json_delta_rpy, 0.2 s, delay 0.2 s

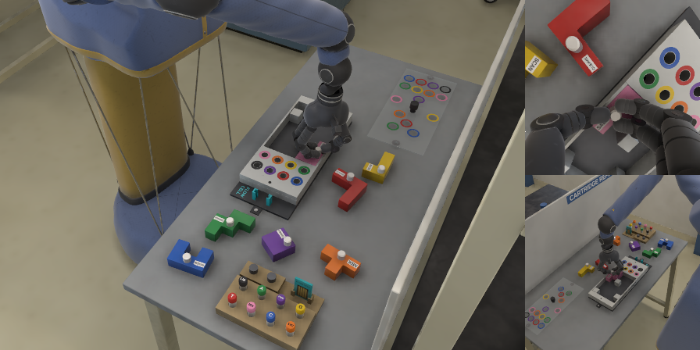R 659 -24 892, -3 -5 -100, -63 -77 6, 4, tips 0 -14 157, 15 12 159, -15 12 159. Base. Camera 1201 -902 1916, -43 52 -74, 76 65 1

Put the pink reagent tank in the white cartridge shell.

{"arm": {"grip": 0.00, "thumb": {"thumb_x": 0.0, "thumb_y": -5.0, "thumb_z": 2.2}, "index": {"index_x": 0.0, "index_y": 3.5, "index_z": 2.0}, "middle": {"middle_x": 0.0, "middle_y": 3.8, "middle_z": 2.4}}}
